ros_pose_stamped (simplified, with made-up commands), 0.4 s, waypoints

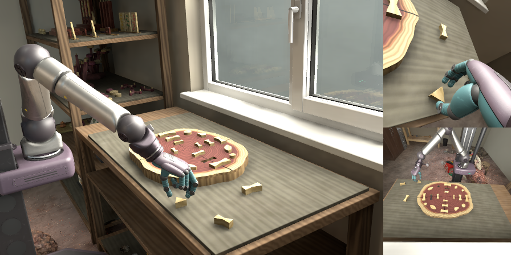R 342 -520 57, 0 0 -100, 83 -56 0, 38, tips 15 20 124, 24 73 125, 6 73 125, -10 40 66, -22 39 59. Base. Camera -97 -1412 582, 46 83 -31, 86 -50 -6
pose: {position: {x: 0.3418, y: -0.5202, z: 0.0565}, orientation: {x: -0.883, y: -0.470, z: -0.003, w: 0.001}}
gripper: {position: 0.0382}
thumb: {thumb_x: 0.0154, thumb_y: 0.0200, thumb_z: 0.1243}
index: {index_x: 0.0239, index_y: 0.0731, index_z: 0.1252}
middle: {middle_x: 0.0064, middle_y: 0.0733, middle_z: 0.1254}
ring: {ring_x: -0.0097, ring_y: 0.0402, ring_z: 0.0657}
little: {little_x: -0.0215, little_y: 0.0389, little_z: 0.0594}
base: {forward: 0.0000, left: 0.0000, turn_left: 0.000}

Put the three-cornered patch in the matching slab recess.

pose: {position: {x: 0.3418, y: -0.5190, z: 0.0335}, orientation: {x: -0.883, y: -0.470, z: 0.000, w: -0.001}}
gripper: {position: 0.0234}
thumb: {thumb_x: 0.0154, thumb_y: 0.0268, thumb_z: 0.1243}
index: {index_x: 0.0239, index_y: 0.0644, index_z: 0.1252}
middle: {middle_x: 0.0064, middle_y: 0.0646, middle_z: 0.1254}
ring: {ring_x: -0.0098, ring_y: 0.0404, ring_z: 0.0655}
little: {little_x: -0.0215, little_y: 0.0390, little_z: 0.0595}
base: {forward: 0.0000, left: -0.0001, turn_left: 0.000}
